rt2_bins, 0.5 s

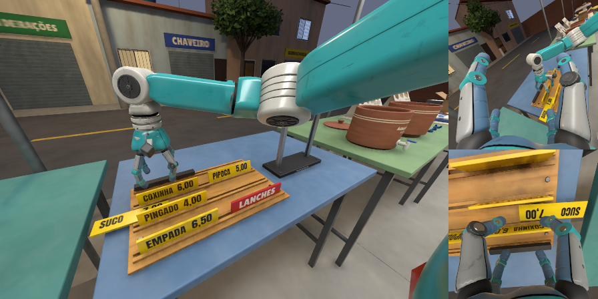R 521 -112 111, 0 0 -100, 87 50 0, 72, tips 0 -45 124, 44 0 125, 0 41 124, -43 0 125. L 415 177 395, 46 -88 -7, -82 -46 33, 126, tips 0 73 123, 73 0 123, 0 -73 123, -73 0 123. Base. Head -37 25. Camera 150 -55 338, 73 -54 -43, -60 -80 0

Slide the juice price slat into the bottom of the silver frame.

0 136 139 139 128 128 113 86 128 129 129 126 128 128 128 127 128 129 128 128 128 128 128 128 128 128 0 128 128 128 128 128 128 128 128 128 128 128 128 128 128 128 128 128
